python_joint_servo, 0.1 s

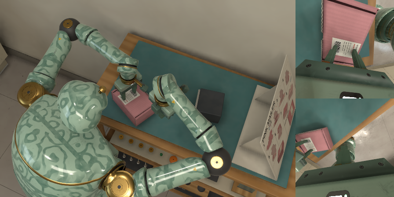R joints 125 38 -80 118 -111 127 45, 421 -135 213, 0 0 -100, -10 -99 0, 0. L joints 117 28 -94 115 -112 105 -43, 442 75 94, -3 0 -100, -99 13 3, 47. Torso joints 185. Base. Camera -36 -482 1358, 36 33 -87, 69 -72 1
right.servo_j([2.180, 0.663, -1.391, 2.064, -1.935, 2.214, 0.785])
right.gripper.move(0.000)
left.servo_j([2.043, 0.482, -1.648, 2.013, -1.958, 1.828, -0.755])
left.gripper.move(0.047)
torso.move(0.185)
base.move(0.000, 0.000, 0.000)

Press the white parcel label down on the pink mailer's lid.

right.servo_j([2.180, 0.663, -1.391, 2.063, -1.935, 2.214, 0.784])
left.servo_j([2.066, 0.488, -1.635, 2.035, -1.967, 1.832, -0.740])
left.gripper.move(0.014)
